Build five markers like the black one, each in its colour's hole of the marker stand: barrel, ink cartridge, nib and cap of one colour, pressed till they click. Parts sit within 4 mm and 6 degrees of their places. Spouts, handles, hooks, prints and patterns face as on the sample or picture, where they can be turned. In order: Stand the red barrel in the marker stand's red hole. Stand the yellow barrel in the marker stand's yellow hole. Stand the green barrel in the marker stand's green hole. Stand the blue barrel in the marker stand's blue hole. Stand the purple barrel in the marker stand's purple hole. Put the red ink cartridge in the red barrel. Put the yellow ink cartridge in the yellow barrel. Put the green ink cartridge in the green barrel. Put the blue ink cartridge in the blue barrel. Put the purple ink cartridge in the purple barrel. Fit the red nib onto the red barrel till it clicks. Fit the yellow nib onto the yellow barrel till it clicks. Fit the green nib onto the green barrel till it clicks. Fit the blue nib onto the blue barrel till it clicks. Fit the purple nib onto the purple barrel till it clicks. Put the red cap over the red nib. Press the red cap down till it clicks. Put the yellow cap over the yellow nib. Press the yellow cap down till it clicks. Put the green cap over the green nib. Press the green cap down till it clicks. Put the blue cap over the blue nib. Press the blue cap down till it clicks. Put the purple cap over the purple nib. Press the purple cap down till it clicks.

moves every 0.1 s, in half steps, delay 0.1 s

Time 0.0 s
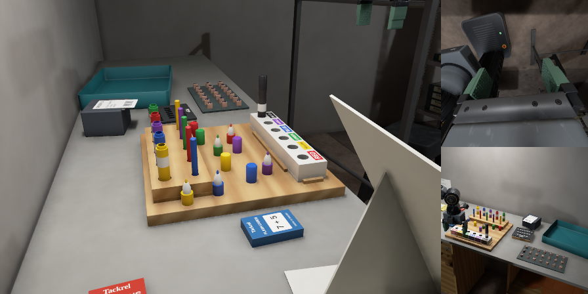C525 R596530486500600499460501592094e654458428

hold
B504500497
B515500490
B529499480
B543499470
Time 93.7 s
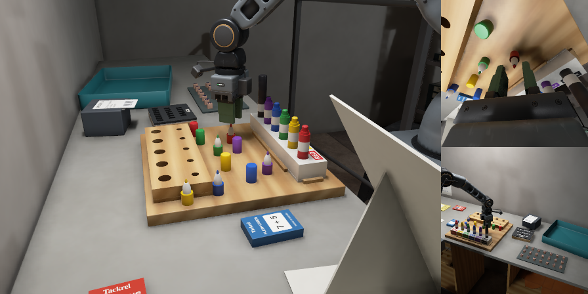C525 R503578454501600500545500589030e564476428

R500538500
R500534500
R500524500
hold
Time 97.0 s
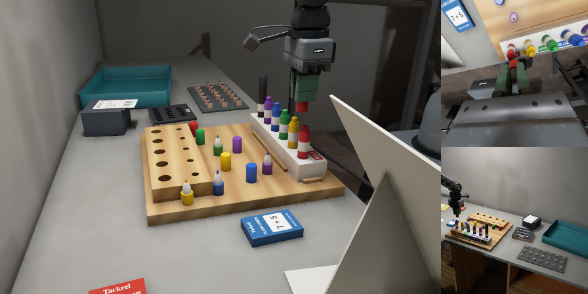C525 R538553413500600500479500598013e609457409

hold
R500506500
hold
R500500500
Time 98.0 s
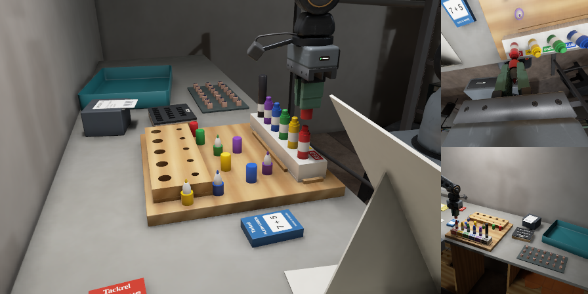C525 R538557412501600500477500597013e607457409

R500530500
R500524500
R500522500
R500520500
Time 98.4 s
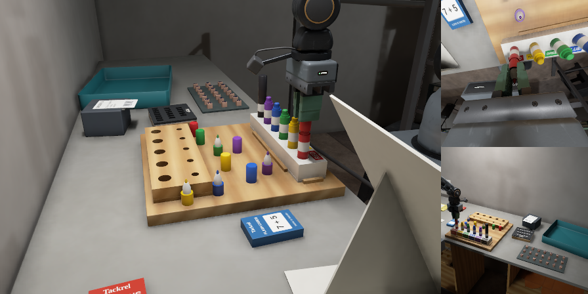C525 R538563412501600500477500597013e602457409

R500518500
R502520499500498500500
R502522499
R502518499
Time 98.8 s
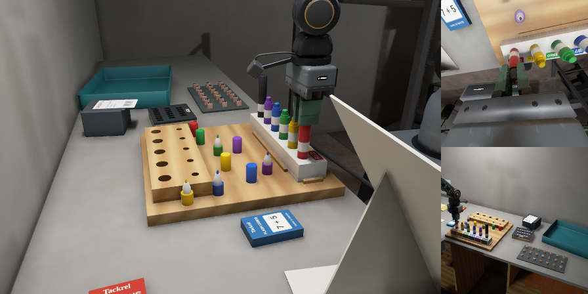C525 R538564412500600500477500597013e601458409

R502512499
R503506501
R503504501
hold
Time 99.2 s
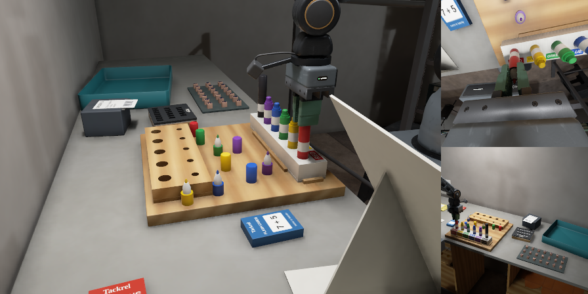C525 R538564412500600500477500597013e601458409

hold
hold
hold
hold
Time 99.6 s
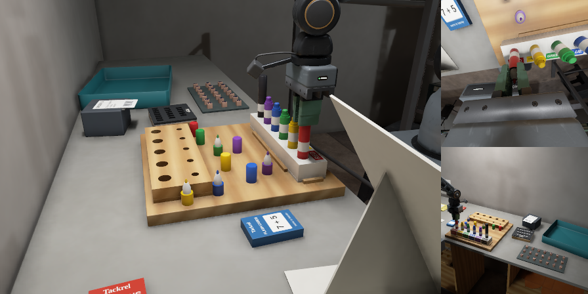C525 R538564412500600500477500597013e601458409

R500500500500500500500
hold
hold
hold
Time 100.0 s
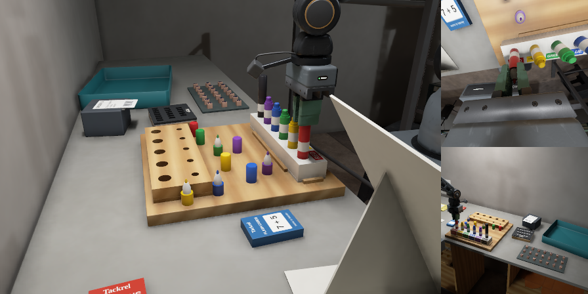C525 R538564412500600500477500597013e601458409

R500500500500500500517
hold
hold
hold
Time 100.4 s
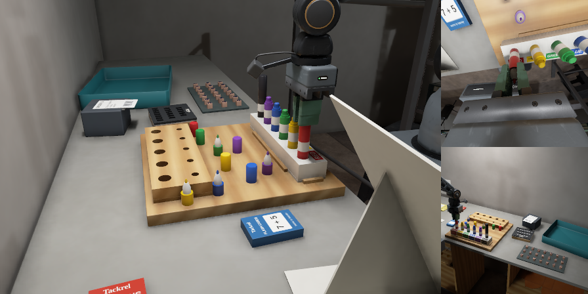C525 R538564412500600500477500597013e602458409

hold
hold
hold
hold
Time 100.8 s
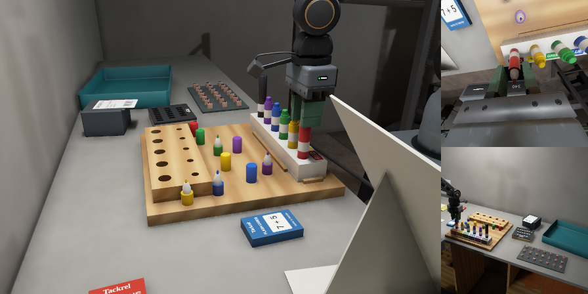C525 R538564412500600500477500597030e602458409

hold
hold
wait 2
R500484500499500498500
R500468500
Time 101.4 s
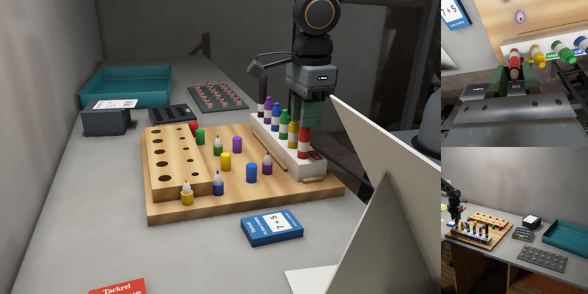C525 R538564412500600500477500597030e601458409

R494462496500494500500
R485466492500486500500
R470478485500478500500
R458488480500470500500
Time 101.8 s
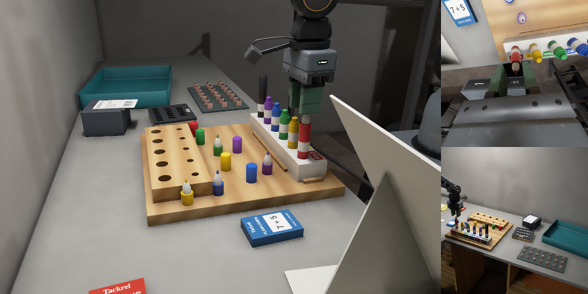C525 R536557411501600500470501596030e605457409

R449500475500464500500
R447508473500462500500
R444514472500462500500
R444516472500462500500
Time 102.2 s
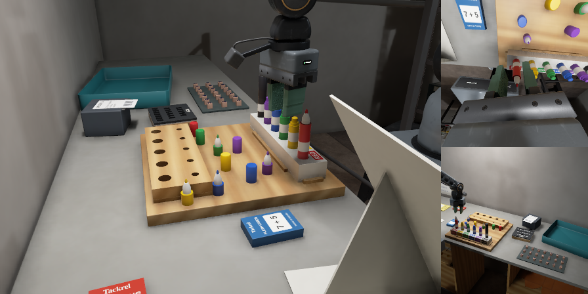C525 R526557406501600500447501585030e597458408

R444516472500462500500
R444516472501462502500
R444516472499462503500
R444516472498462501500
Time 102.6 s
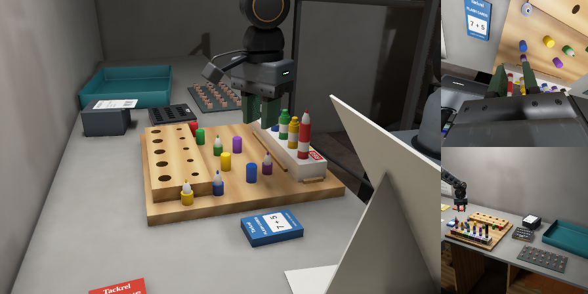C525 R514560400501600500426500567030e585462406

R445516474500462500500
R445516474500462500500
R445516474500462500500
R444516472501462502500
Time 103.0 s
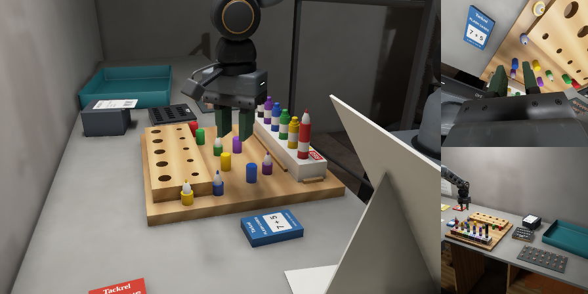C525 R502564395501600500410501545030e574467404

R444516472501462502500
R444518472498462501500
R448522475498464501500
R452524476500464500500
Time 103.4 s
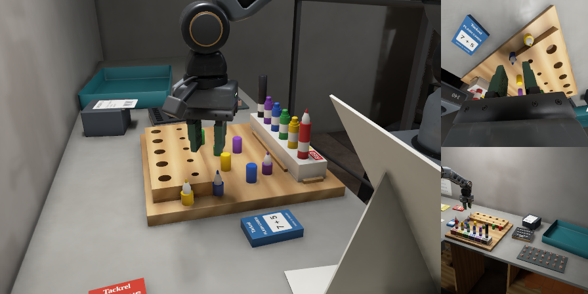C525 R491568389501600500402501518030e564474401

R461528479501462502500
R470532485501462502500
R482530491500464500500
R491526497500468500500
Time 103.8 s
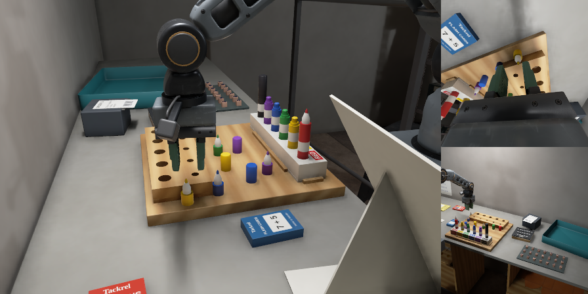C525 R483574385501600500400501491030e556481399

R496520499498478501500
R498512501498488501500
R500506500500494500500
hold
